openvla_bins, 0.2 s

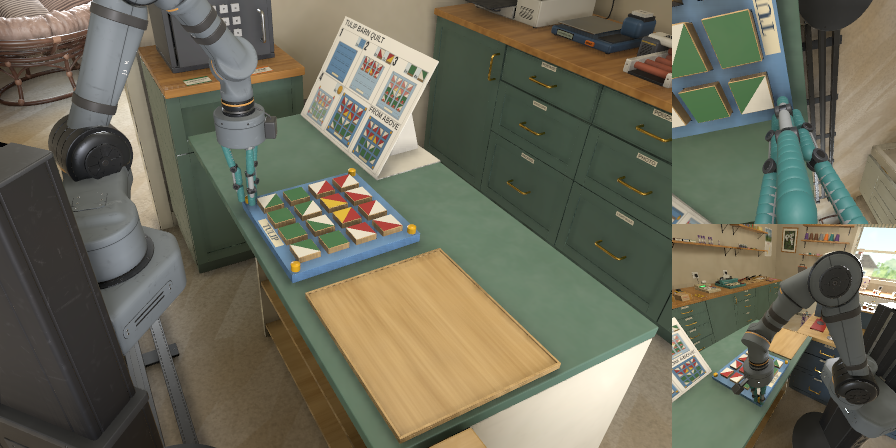R -189 -61 1170, 0 81 58, -51 50 -70, 17. Base. Camera 671, 0 -81 -58

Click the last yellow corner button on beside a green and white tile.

128 128 128 128 128 129 63 128 128 128
